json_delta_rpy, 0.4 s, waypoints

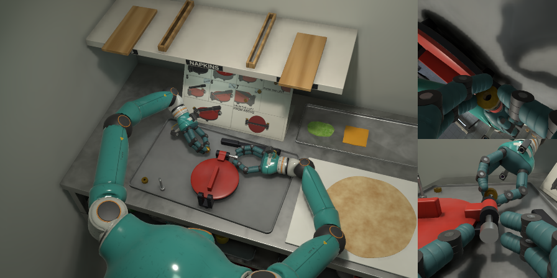R 546 69 44, -18 98 -8, 98 18 0, 24, tips 0 -21 146, 12 20 146, -12 20 147. L 531 199 44, -39 -80 -46, 82 -7 -57, 11, tips 0 18 146, 12 -3 145, -12 -17 147. Base. Camera -311 -379 1374, 52 34 -78, 47 -88 -7

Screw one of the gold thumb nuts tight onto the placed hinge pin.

{"right": {"position": {"x": 0.1, "y": -0.2, "z": -0.4}, "grip": 0.13, "thumb": {"thumb_x": 0.0, "thumb_y": 4.5, "thumb_z": 0.0}, "index": {"index_x": 0.0, "index_y": -7.0, "index_z": 0.0}, "middle": {"middle_x": 0.0, "middle_y": -4.5, "middle_z": 0.0}}, "left": {"position": {"x": -0.1, "y": 0.0, "z": -0.3}, "grip": 0.00, "thumb": {"thumb_x": 0.0, "thumb_y": -4.1, "thumb_z": -1.6}, "index": {"index_x": 0.0, "index_y": 0.2, "index_z": -0.4}, "middle": {"middle_x": 0.0, "middle_y": 5.6, "middle_z": -2.0}}, "base": {"forward": 0.0, "left": -0.1, "turn_left": 0.0}}
